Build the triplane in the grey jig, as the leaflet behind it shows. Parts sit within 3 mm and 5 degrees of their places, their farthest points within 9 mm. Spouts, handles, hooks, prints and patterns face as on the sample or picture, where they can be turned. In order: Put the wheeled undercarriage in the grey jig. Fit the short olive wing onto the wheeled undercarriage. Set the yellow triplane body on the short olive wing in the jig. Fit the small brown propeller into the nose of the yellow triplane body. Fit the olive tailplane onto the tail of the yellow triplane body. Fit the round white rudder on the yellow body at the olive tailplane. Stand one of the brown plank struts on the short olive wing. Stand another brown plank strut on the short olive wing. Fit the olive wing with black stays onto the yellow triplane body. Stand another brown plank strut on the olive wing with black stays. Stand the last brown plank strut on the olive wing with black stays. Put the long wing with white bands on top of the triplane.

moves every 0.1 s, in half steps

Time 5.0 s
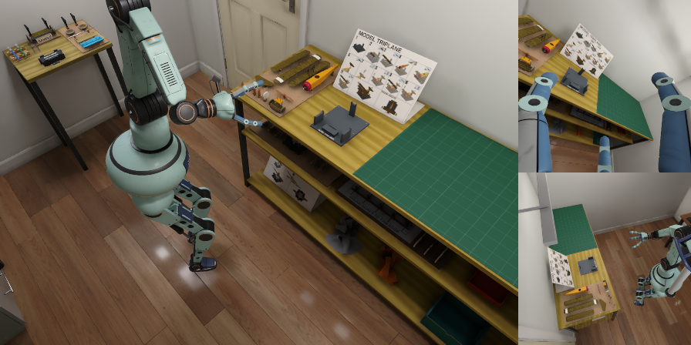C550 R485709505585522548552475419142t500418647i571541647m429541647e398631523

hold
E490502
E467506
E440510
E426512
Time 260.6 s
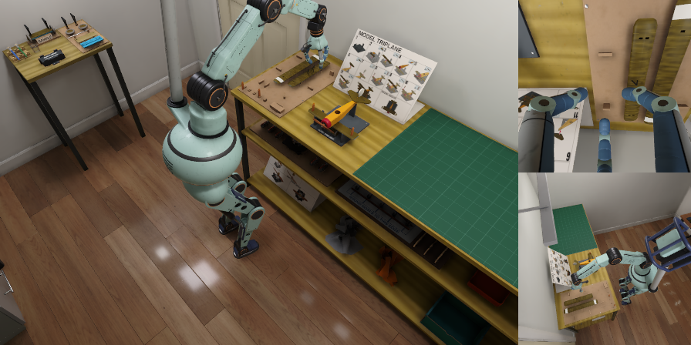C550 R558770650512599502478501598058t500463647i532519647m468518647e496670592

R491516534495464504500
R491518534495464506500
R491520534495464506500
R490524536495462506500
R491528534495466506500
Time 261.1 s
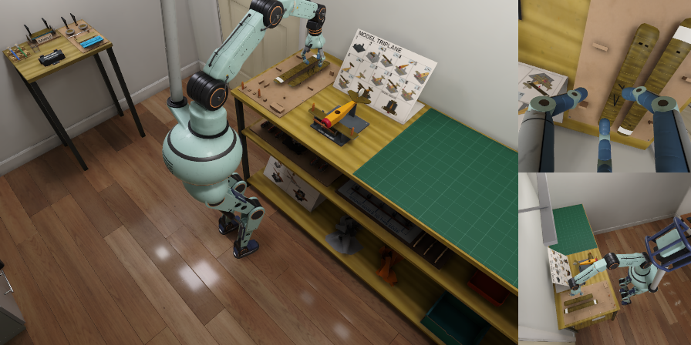C550 R555775660507600500446504584058t500463647i532519647m468518647e498680599

R492534528495472506500
R495536518495480504500
R497534510498488504500
R498526504
hold
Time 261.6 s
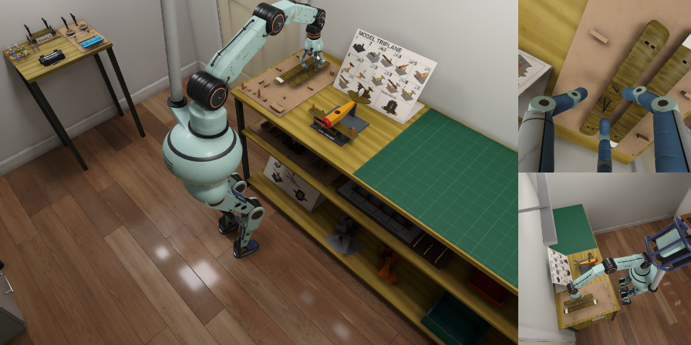C550 R554783664503600497432504574058t500463647i532519647m468518647e500690604

R500504500
hold
hold
R500498500
hold
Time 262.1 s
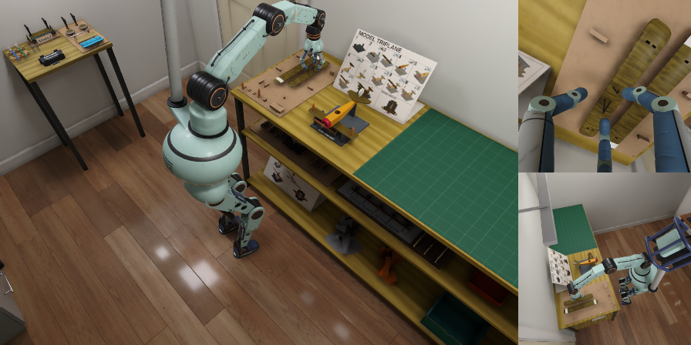C550 R554784664503600498433504574058t500463647i532519647m468518647e500690604

hold
hold
R500512500
R500524500501500498500
R500530500
R500530500
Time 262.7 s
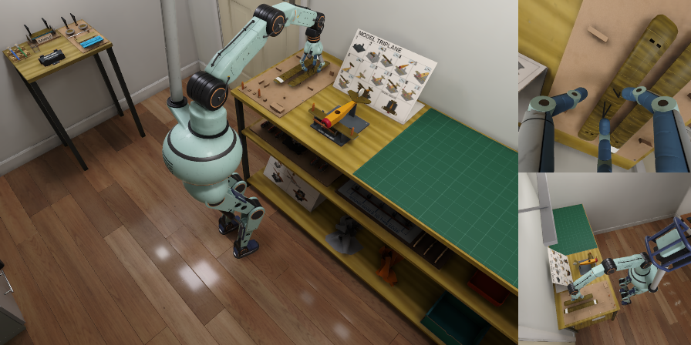C550 R554788664504600498433504574058t500463647i532519647m468518647e500691604

R500526500
R500518500
R500508500
hold
hold
Rt500506500i496497500m505497500
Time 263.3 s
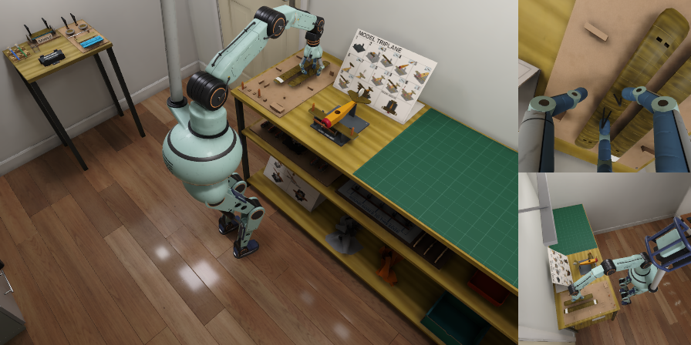C550 R554792664504600498433504574058t500463647i532519647m468518647e501694605

hold
Rt500506500i496497500m505497500
Rt500505500i495498500m505497500
Ri495498500
Rt500503499i496498499m504498499
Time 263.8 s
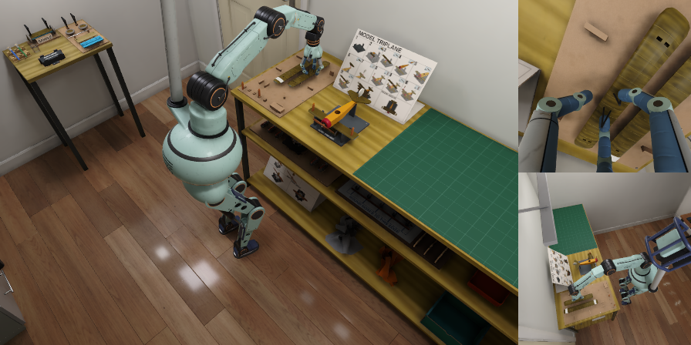C550 R554792664504600498433504574044t500471647i527515647m474515647e501694605

Rt500503499i495498498m506497498
Rt500501500i496499499m503499499
Rt500499501i496499500
Rt500499500m503500499
Rt500499500i495499499m504500499
